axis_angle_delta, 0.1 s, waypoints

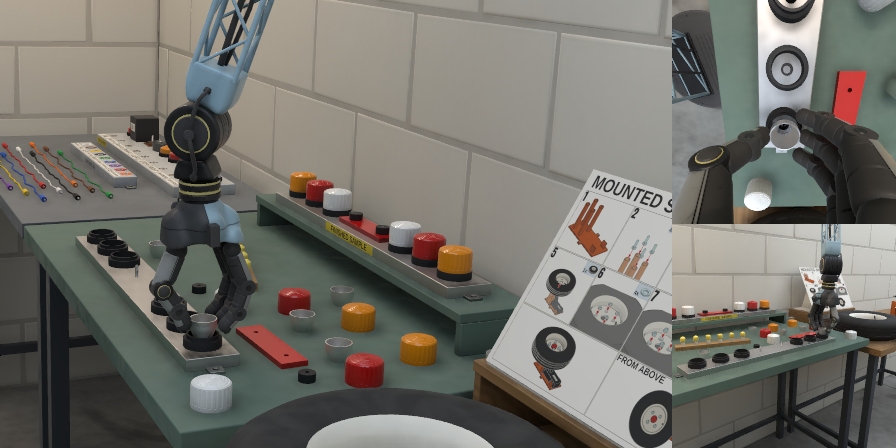R 398 -224 919, 4 -1 -100, 96 -26 4, 36, tips 0 -30 176, 30 24 177, 0 29 178, -30 24 177. Camera -478 -1518 1448, 64 73 -24, 76 -65 5

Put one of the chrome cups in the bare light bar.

position: 0.0 0.0 -0.8; rotation: -0.43 0.67 0.61 0.8; gripper: 2.0; thumb: 0.0 0.3 -0.1; index: 0.0 0.0 0.0; middle: 0.0 -0.6 -0.2; ring: 0.0 0.0 0.0
